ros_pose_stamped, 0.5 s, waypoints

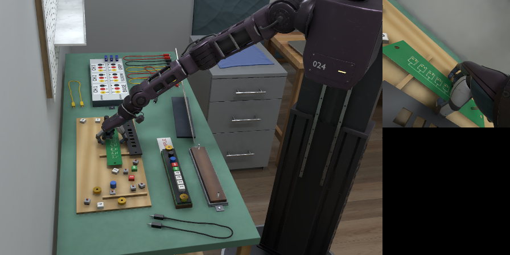R 301 -623 11, 3 3 -100, 71 -70 0, 34, tips 13 7 94, 13 71 94, 5 37 62, -8 34 56, -18 33 50. Base. Camera 1223 225 896, -73 -42 -54, -54 84 7
pose: {position: {x: 0.3011, y: -0.6226, z: 0.0107}, orientation: {x: -0.923, y: -0.385, z: -0.021, w: 0.008}}
gripper: {position: 0.0343}
thumb: {thumb_x: 0.0126, thumb_y: 0.0071, thumb_z: 0.0936}
index: {index_x: 0.0126, index_y: 0.0713, index_z: 0.0940}
middle: {middle_x: 0.0050, middle_y: 0.0366, middle_z: 0.0619}
ring: {ring_x: -0.0084, ring_y: 0.0337, ring_z: 0.0559}
little: {little_x: -0.0182, little_y: 0.0328, little_z: 0.0498}
base: {forward: 0.0000, left: 0.0000, turn_left: 0.000}

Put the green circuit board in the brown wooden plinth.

pose: {position: {x: 0.3016, y: -0.6219, z: 0.0105}, orientation: {x: -0.923, y: -0.385, z: -0.022, w: 0.007}}
gripper: {position: 0.0118}
thumb: {thumb_x: 0.0132, thumb_y: 0.0164, thumb_z: 0.0897}
index: {index_x: 0.0134, index_y: 0.0637, index_z: 0.0908}
middle: {middle_x: 0.0050, middle_y: 0.0366, middle_z: 0.0599}
ring: {ring_x: -0.0084, ring_y: 0.0337, ring_z: 0.0539}
little: {little_x: -0.0172, little_y: 0.0328, little_z: 0.0483}
base: {forward: 0.0001, left: 0.0000, turn_left: 0.000}
